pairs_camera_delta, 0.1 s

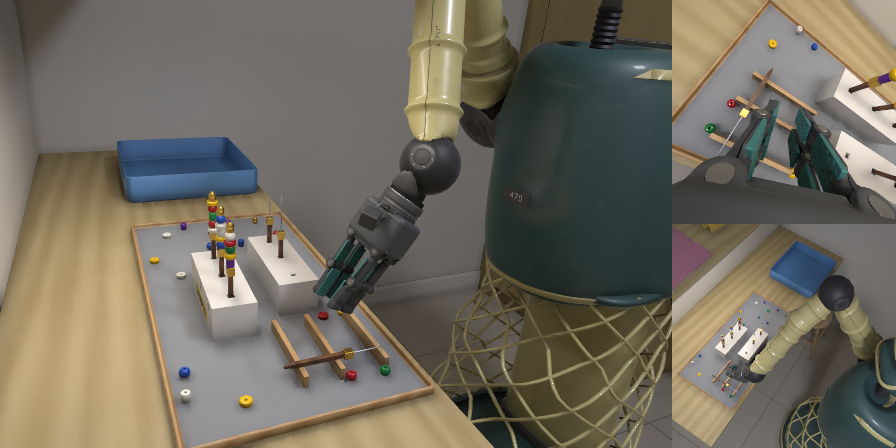R 3 102 797, -57 81 13, -57 -50 64, 24. Camera 499, 6 -92 -38

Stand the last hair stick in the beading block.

position x=+9 y=+13 z=-13 rotation rx=-10.8 ry=+5.3 rz=+6.5
